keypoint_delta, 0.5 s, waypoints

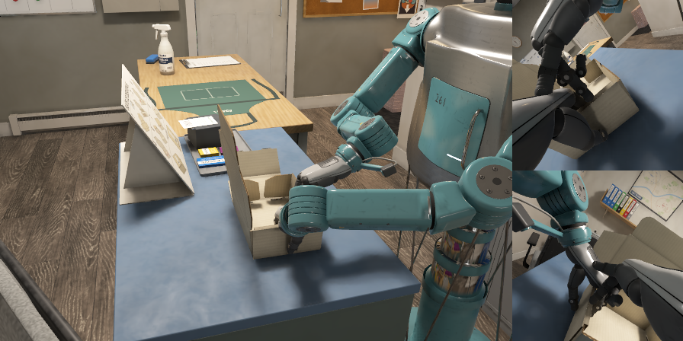R 104 494 767, -26 93 -24, -94 -30 -15, 0, tips 52 87 90, 16 54 126, 6 43 74. L 70 557 746, -1 99 15, 27 15 -95, 12, tips 15 -44 123, 21 -70 126, 4 -71 125. Base. Camera 1430, 0 45 89, 100 0 0

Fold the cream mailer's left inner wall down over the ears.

R494516498510503512509505512t468447480i498479490m500500500 L500491505512508431477493555t500540501i500472500m500471500 B500500500
